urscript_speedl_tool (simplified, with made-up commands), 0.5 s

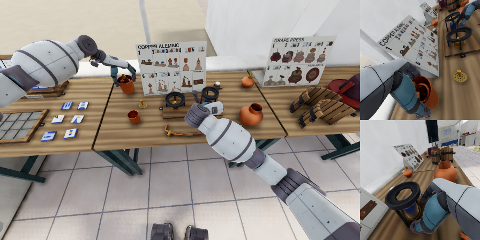R 173 582 514, -6 71 71, 100 1 7, 43, tips 22 13 154, 21 99 154, 9 54 92. L -335 517 665, 0 100 -2, -81 -1 -58, 82, tips 21 -1 154, 34 -103 155, 9 -104 154. Base. Head 5 55. Camera 624, 0 82 58, 100 0 0

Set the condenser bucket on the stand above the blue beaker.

right: speedl(in_tool([-0.023, 0.057, -0.112, 0.13, -0.28, -0.32]), a=5)
right: rq_move(181)
right: set_thumb([-0.003, 0.013, 0.000])
right: set_index([0.000, -0.003, 0.000])
right: set_middle([0.000, 0.000, 0.000])
left: speedl(in_tool([0.189, -0.054, -0.111, 0.00, -0.01, -0.27]), a=5)
left: rq_move(112)
left: set_thumb([0.000, 0.000, 0.000])
left: set_index([0.000, 0.000, 0.000])
left: set_middle([0.000, 0.000, 0.000])
set_base([0.000, 0.000, 0.000])
set_head([0.00, 0.00])
